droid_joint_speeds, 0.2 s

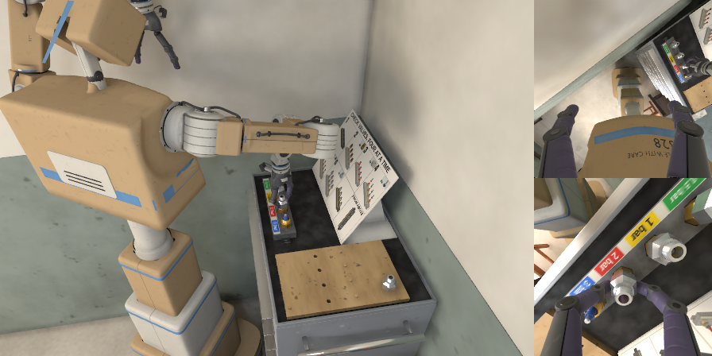R joints 66 52 -91 106 -74 -19 156, 314 -336 64, 0 0 -100, 97 -25 0, 29, tips 0 -22 145, 0 24 146. L joints 166 -5 -126 87 -46 78 -81, 296 60 535, 0 0 -100, 0 -100 0, 126, tips 0 75 146, 0 -74 147. Torso joints 755. Base. Camera -552 -729 941, 69 36 -63, 42 -91 -6

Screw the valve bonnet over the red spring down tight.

[0.03, 0.00, -0.02, 0.01, 0.00, 0.02, 0.24, 0.84, 0.000, -0.116, 0.045, 0.000, 0.165, 0.070, 0.00, 0.00, 0.00, 0.00, 0.00, 0.00, 0.00, 0.00, 0.000, 0.000, 0.000, 0.000, 0.000, 0.000, 0.000, 0.000, 0.000, 0.00]
